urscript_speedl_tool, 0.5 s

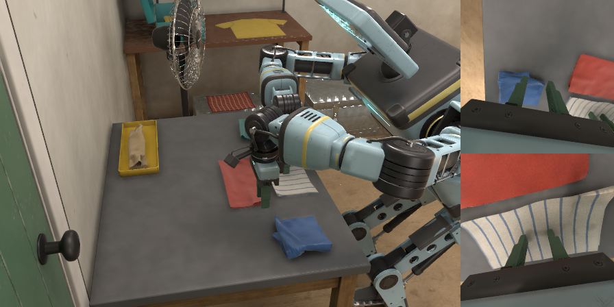R 154 771 1159, 1 100 0, -18 0 98, 39. L 69 679 878, 0 100 -1, -17 1 99, 36. Base. Camera 1554, -1 53 85, 100 2 0

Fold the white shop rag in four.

speedl(in_tool([0.000, 0.000, 0.005, 0.00, 0.00, 0.00]), a=5) # right
rq_move(165) # right
speedl(in_tool([0.000, 0.000, 0.000, 0.00, 0.00, 0.00]), a=5) # left
rq_move(171) # left
set_base([0.000, 0.000, 0.000])
